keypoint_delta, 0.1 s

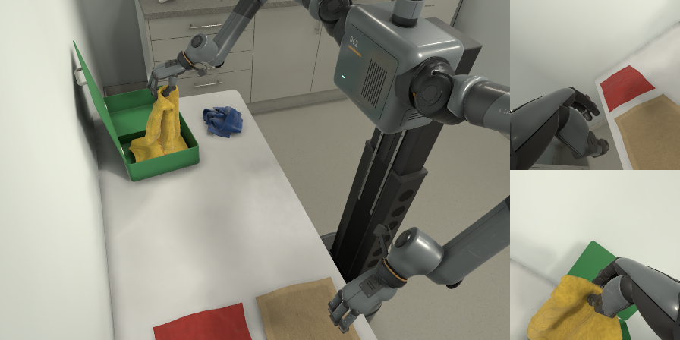R -282 768 1123, -26 96 -6, -94 -27 -22, 0, tips 19 43 121, 25 59 125, 6 59 125, -13 53 121. L 254 835 407, 0 100 0, 89 -1 46, 46, tips 17 -15 124, 26 -78 125, 6 -78 125, -15 -78 121. Base. Camera 1106, 4 70 71, 100 -5 0

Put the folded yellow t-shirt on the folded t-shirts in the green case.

R473498512498500496498500494t501517492i499485494m500492497r500500500 L500500500504500502496500498t500500500i500501500m500500500r500501500
